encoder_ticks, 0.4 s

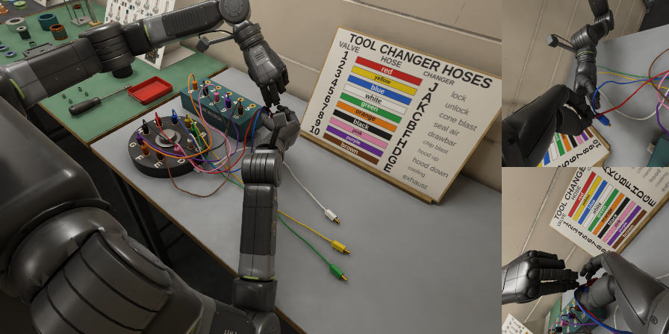R joints 20 16 -25 115 10 -46 114, 543 -41 167, 50 87 -4, 83 -49 -26, 29, tips 15 25 125, 24 69 125, 6 69 125, -10 40 66, -21 39 60. L joints 86 14 -70 62 107 -77 -81, 555 -28 188, 30 -17 -94, 50 87 0, 0, tips 15 -40 124, 23 -50 125, 6 -50 125, -10 -41 62, -22 -40 56. Torso joints 314. Base. Camera 17 -406 645, 53 43 -73, 64 -77 0
2276,2226,1761,3358,2162,1529,3348,29,15,25,125,24,69,125,6,69,125,-10,40,66,-21,39,60,3024,2209,1256,2756,3271,1176,1122,0,15,-40,124,23,-50,125,6,-50,125,-10,-41,62,-22,-40,56,314,0,0,2048

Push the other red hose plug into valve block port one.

2262,2260,1776,3352,2195,1560,3340,30,15,25,125,24,69,126,6,69,125,-10,41,66,-21,39,60,3047,2203,1268,2745,3277,1153,1133,0,16,-43,123,23,-49,125,6,-48,125,-10,-41,61,-21,-40,55,314,0,0,2048
